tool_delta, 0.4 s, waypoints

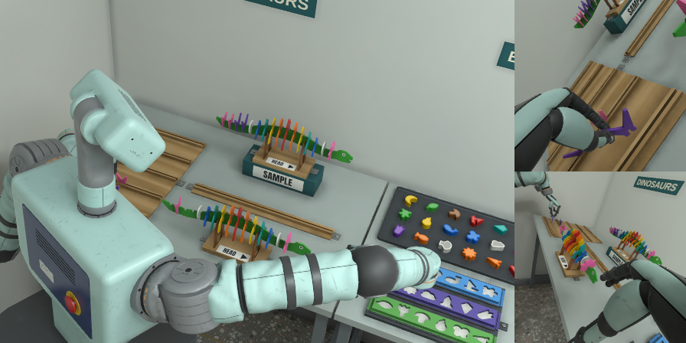R 292 1182 1042, -45 89 2, -29 -17 94, 81, tips 13 -10 103, 18 89 104, 3 90 105. L -318 1263 1409, 0 100 1, -55 0 -83, 0, tips 12 -33 105, 14 -46 105, 6 -37 56. Base. Camera 1354, 5 65 76, 100 -7 0

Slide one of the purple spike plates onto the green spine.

R500500500t500500500i500500500 L573477456500501553501t501494498i501505498m500500500 B500500500
